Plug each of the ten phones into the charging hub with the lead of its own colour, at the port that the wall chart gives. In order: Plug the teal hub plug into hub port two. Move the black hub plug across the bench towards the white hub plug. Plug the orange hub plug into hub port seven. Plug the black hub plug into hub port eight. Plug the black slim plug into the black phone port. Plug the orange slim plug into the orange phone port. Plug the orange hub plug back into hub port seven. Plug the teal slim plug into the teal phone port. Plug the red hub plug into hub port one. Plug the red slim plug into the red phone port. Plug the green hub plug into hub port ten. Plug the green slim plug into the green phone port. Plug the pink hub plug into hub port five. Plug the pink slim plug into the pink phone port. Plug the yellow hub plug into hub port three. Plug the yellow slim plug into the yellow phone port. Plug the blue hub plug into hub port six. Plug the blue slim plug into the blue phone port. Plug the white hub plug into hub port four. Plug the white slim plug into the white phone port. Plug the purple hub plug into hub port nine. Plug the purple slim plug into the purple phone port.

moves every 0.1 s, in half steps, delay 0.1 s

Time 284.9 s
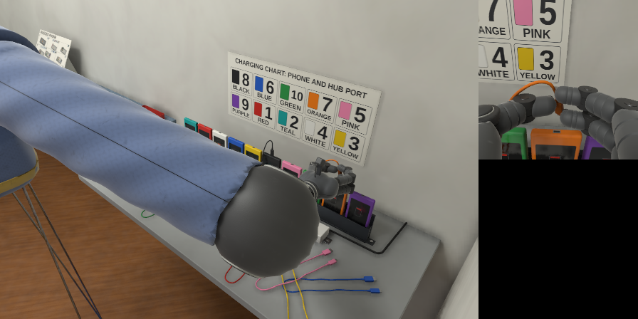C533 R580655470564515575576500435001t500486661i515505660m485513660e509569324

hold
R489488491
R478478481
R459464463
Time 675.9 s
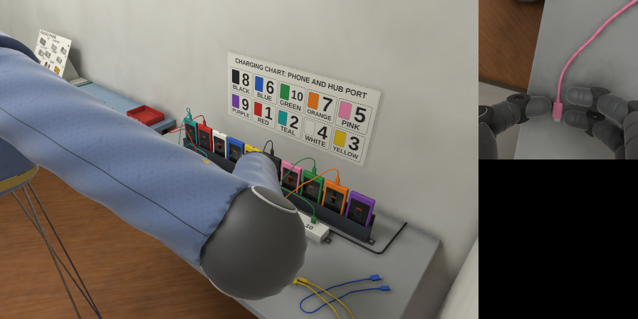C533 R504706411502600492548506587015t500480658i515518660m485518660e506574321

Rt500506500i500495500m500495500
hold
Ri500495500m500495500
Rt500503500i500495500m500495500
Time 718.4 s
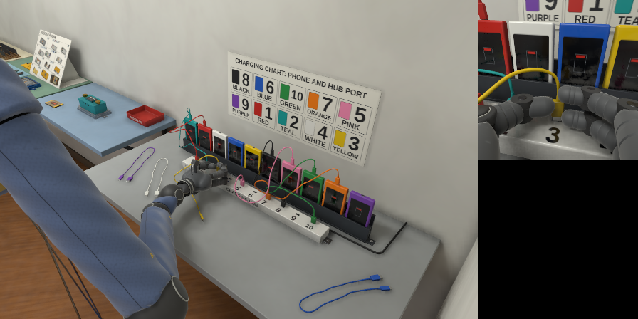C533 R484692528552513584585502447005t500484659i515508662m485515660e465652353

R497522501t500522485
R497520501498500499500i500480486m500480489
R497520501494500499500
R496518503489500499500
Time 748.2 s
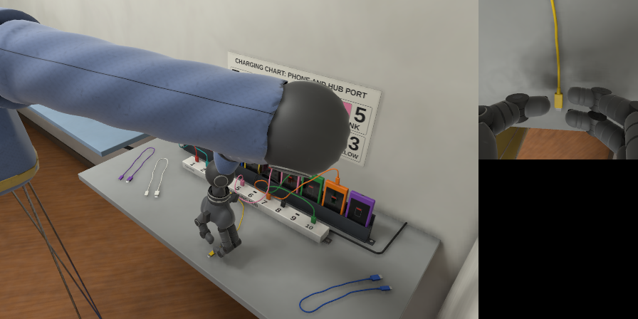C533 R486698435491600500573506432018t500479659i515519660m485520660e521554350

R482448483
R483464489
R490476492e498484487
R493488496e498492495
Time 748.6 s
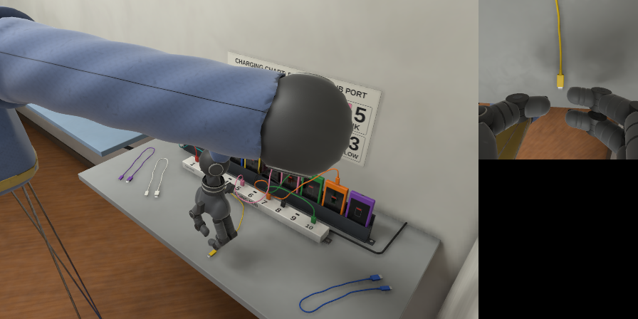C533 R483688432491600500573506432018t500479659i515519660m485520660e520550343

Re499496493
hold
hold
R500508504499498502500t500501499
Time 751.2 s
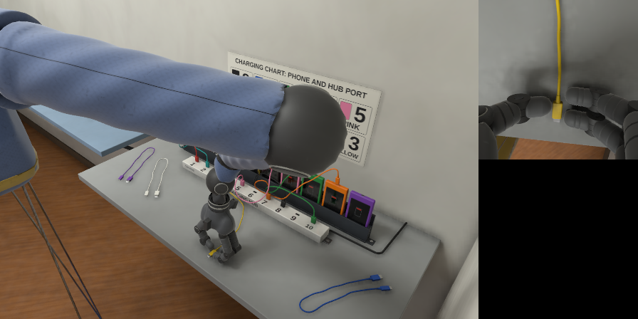C533 R486706436491600499577506436014t500481658i515517659m485518660e522557353

hold
hold
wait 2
Rt500505500i500495500m500495500
hold
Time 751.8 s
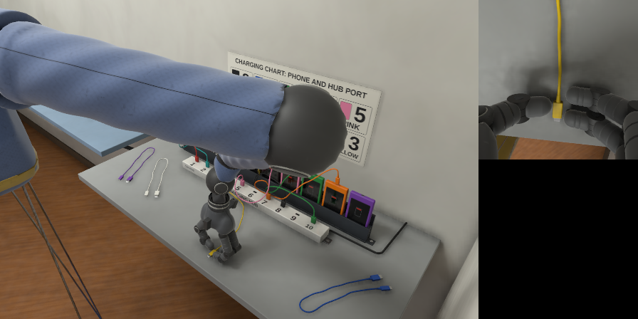C533 R486706436491600499577506436015t500481658i515518660m485518660e522557353

Ri500495500m500495500
Rt500503500i500495500m500495500
R497498501t500498500i500495500m500500499
Ri500495500m500500499
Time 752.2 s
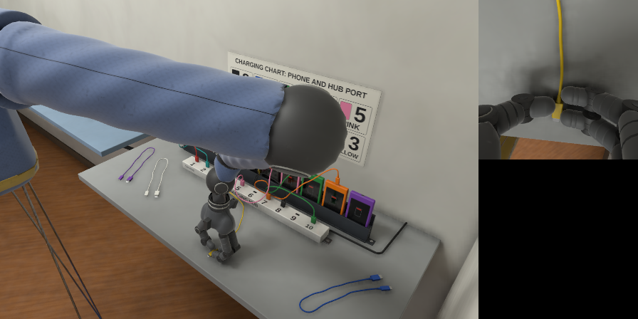C533 R486706436491600499577506436005t500485659i515512660m485513661e522557353

Rt500500499i500500499m500498499
Rt500504499i500499499m500496499
hold
hold
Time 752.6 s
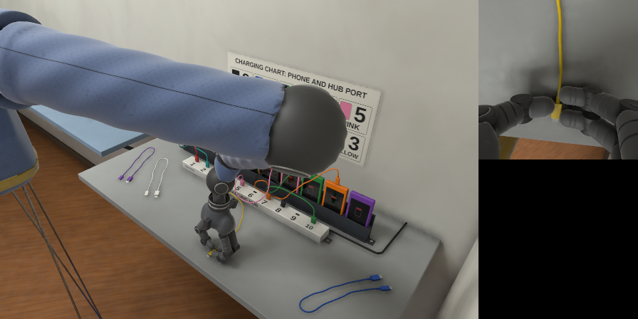C533 R486706436491600499577506436004t500484658i515510660m485513660e522557353

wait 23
R497496501
R497492501
R497492501
Rt500504498i500498499m500496498
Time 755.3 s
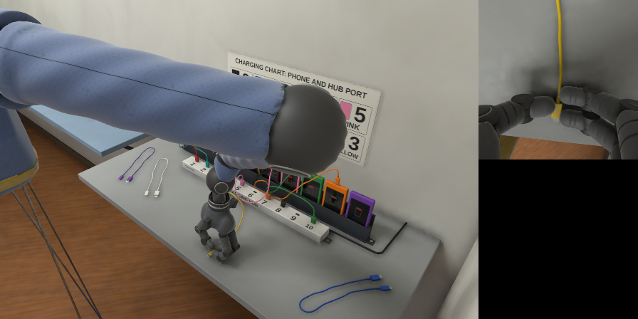C533 R486706436491600499577506436004t500485659i515510660m485513660e522557353

hold
Rt500505498i500497499m500495498
hold
Rt500506497i500496498m500494497
hold
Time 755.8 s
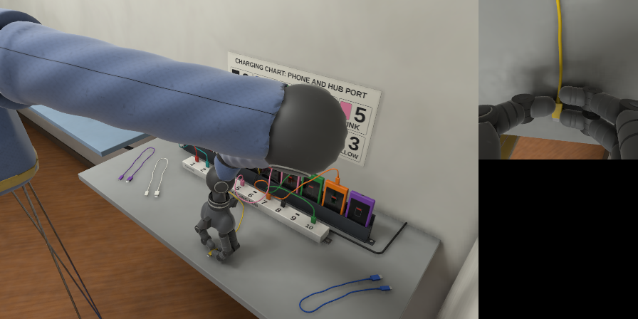C533 R486705436491600499577506436003t500485659i515510660m485513661e522557353

Rt500507496i500495497m500492497
hold
Rt500508495i500494496m500492496
hold
Rt500509495i500493496m500491495
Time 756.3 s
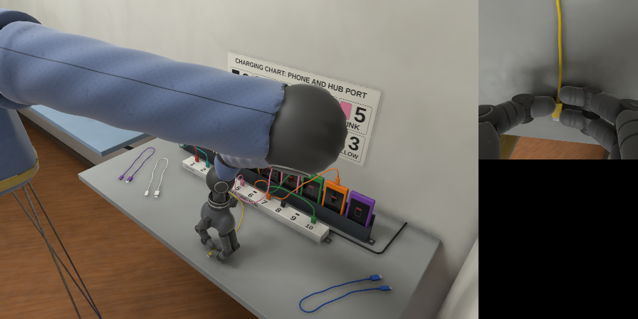C533 R486705436491600499577506436003t500485659i515510660m485513661e522557353

hold
Rt500510494m500490495
hold
hold
R496500498501500498500t500505497i500496498m500495497
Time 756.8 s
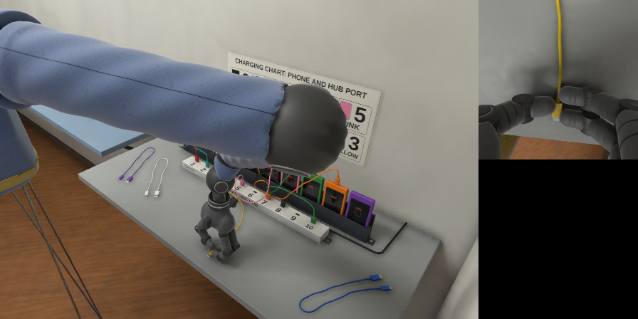C533 R486705436491600499577506436003t500485659i515510660m485513661e522557353

R496502498t500499500i500499500m500499500
R496502498499500497500t500498500i500502500m500502500
Rt500497500i500504500m500503500
Rt500496500i500505500m500505500
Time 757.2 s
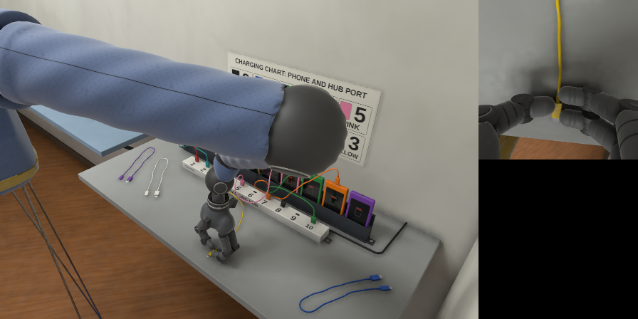C533 R486706436492600499577506436004t500484659i515509660m485512661e522557353

Rt500495500i500507500m500505500
Rt500497500i500506500
R497496501t500507499i500496500m500494499
Rt500507499i500495500m500494499
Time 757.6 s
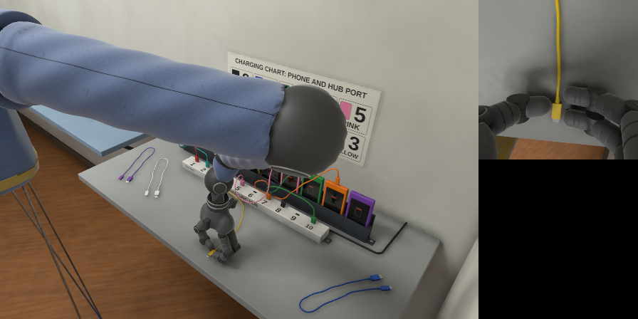C533 R486706435492600499577505436015t500479659i515516660m485518661e522557354

Rt500506500m500494499
Rt500499500i500495500m500499500
Ri500495500
Ri500495500
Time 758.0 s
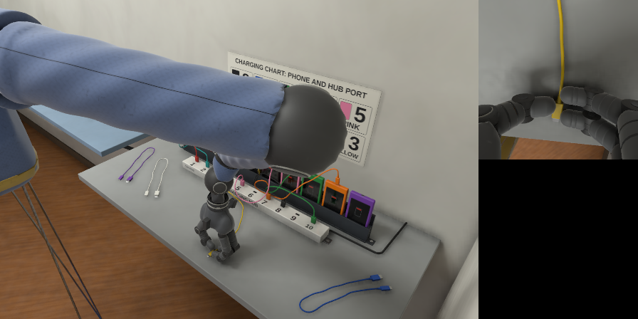C533 R486706436492600499577505436004t500485659i515511660m485513660e522557354

Rt500502499i500499499m500498499
Rt500506498i500497498m500495498
Rt500509496i500495496m500492496
Rt500510495i500493495m500492496
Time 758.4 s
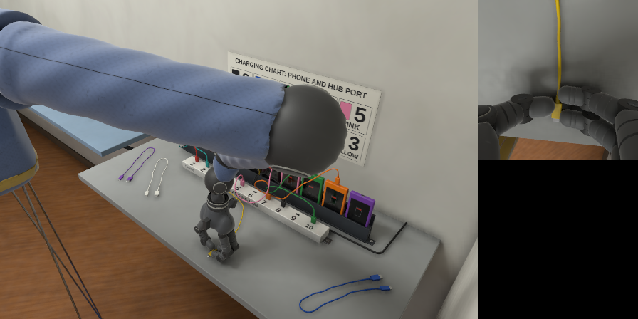C533 R486706436492600499577505436004t500485658i515509660m485513660e522557354

hold
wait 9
R499480502t500510494i500492495m500491495
R502460508503500499500t500511494i500491495m500490495
R511434534509504496500
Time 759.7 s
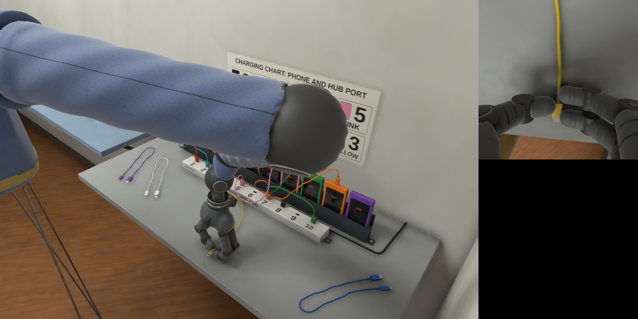C533 R486704436492600499577505436003t500485658i515509661m485513660e522557353

R517420555516508493500
R524424573532512483500e487476445
R526442576549516474500e473494408
R523456570557522472500e462512395
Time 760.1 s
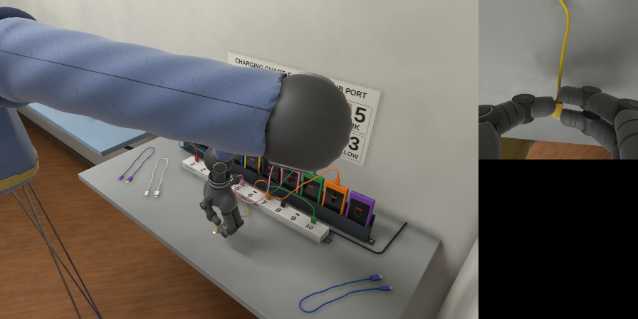C533 R491689448501599516573510432003t500486658i515509661m485513661e521551347

R519464561556526476500
R517470555555538487500
R516476550556550499500
R513480543558560511500
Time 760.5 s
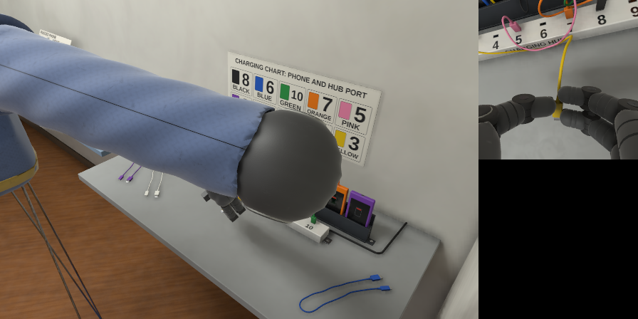C533 R496682462521585548558528424003t500486658i515509661m485513661e515555330

R512480541561566522500
R511482538563568530500e484546484
R509484537564566538500
R507484536565562543500
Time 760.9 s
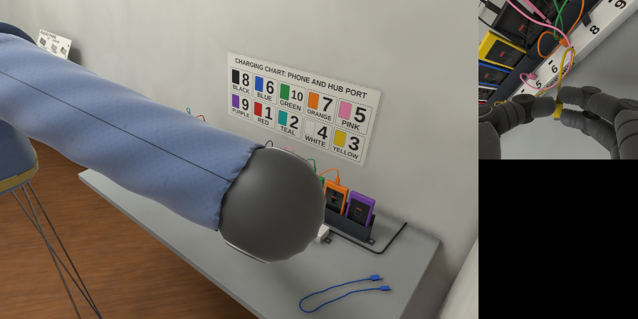C533 R499678472535567566512566426003t500486658i515509661m485513661e510563325

R507486533565560547500
R507486533565556552500e496556520
R507486533567554557500e495558525
R507486533567550560500e494558527
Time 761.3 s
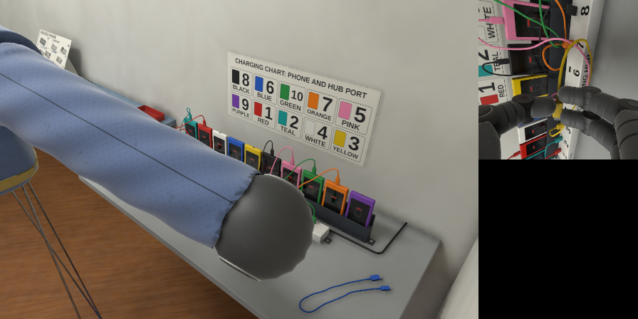C533 R502674479543549575460585467003t500486658i515509661m485513661e509575328

R506486531568548563500e491560525
R505484532569544565500e491556525
R506486531568540567500e490554526
R503486531568536567500e490552526
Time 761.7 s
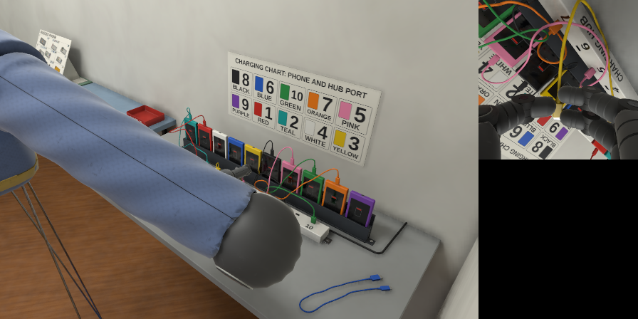C533 R504671486550534580422558524003t500486658i515509661m485513661e508586333

R505484532569532570500e487550523
R506484531568530572500e488544521
R504484530568528572500e490542522
R504482530569524574500e488538521
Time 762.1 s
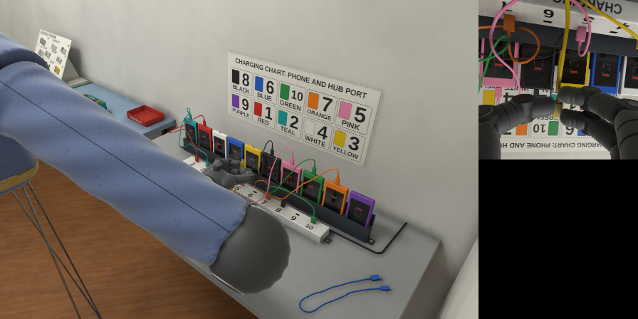C533 R506668493554522581418494557003t500486658i515509661m485513661e506596339

R503482531569522574500e488538521
R506482531568520576500e489534519
R505482532568518576500e489532519
R506482531568516579500e490528515
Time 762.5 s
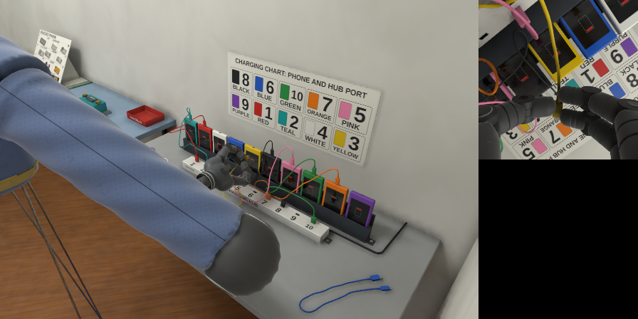C533 R508665499558513581449428548003t500486658i515509661m485513661e504604344

R504482530567514581500e490526515
R504482530566514580500e492524514
R504480530565512581500e492520514
R505480532563512580500e493516512
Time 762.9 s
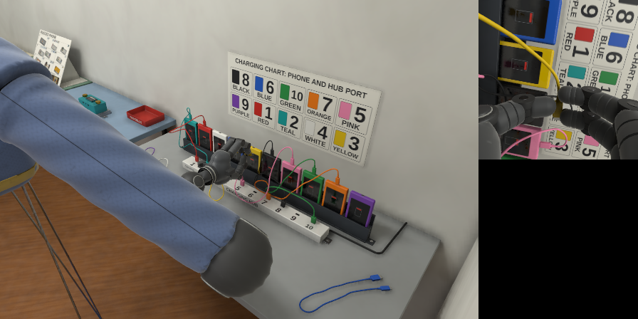C533 R510661506560508579505400507003t500486658i515509661m485513661e501610347

R506480531560512581500e494514511
R506480531558512580500e496512511
R505480532557514579500e496512511
R507480533557514579500e495512513
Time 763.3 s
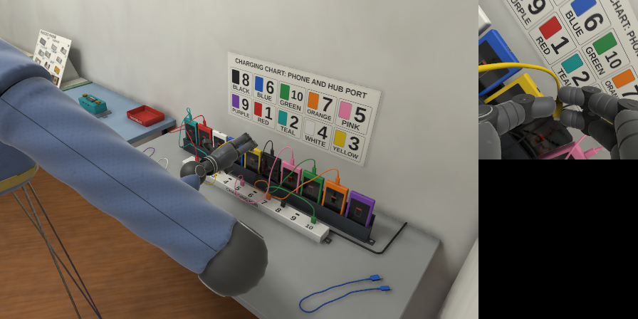C533 R511658512562510578557426464003t500486658i515509661m485513661e500614350

R507482533558516578500e494514515
R508482534554514571500e496514516
R508484534543512558500e497512519
R510492531531510540500e499508518
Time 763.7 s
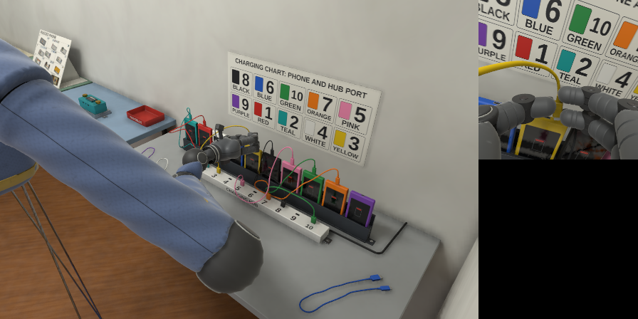C533 R514655519564513576577483438003t500486658i515509661m485513661e499618354

R509498525514506519500e500506516
R506502517e503500511
R501500507500500500500e504496500
Re502496496
